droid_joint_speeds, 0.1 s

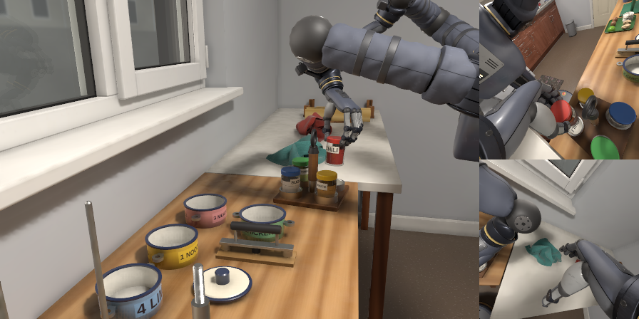R joints 119 37 -80 121 -92 98 -96, 431 -90 331, 0 0 -100, 100 0 0, 96, tips 15 -12 123, 21 106 124, 4 106 125, -13 107 122, -28 104 102. L joints 108 20 -109 96 131 -106 -121, 402 121 159, 5 19 -98, 95 -30 -1, 45, tips 15 -16 124, 21 -75 126, 4 -76 125, -12 -69 121, -28 -70 109. Torso joints 602. Camera -39 1083 413, 60 -75 -28, -78 -62 -3

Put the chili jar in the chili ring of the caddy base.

[0.01, 0.00, 0.00, -0.01, 0.01, 0.00, -0.01, 0.00, 0.000, 0.000, 0.000, 0.000, 0.000, 0.000, 0.000, 0.000, 0.000, 0.000, 0.000, 0.000, 0.000, 0.000, 0.000, -0.19, -0.16, -0.13, -0.09, -0.22, 0.16, -0.21, 0.69, 0.000, 0.000, 0.000, 0.000, 0.000, 0.000, 0.000, 0.000, 0.000, 0.000, 0.000, 0.000, 0.000, 0.000, 0.000, -0.005]
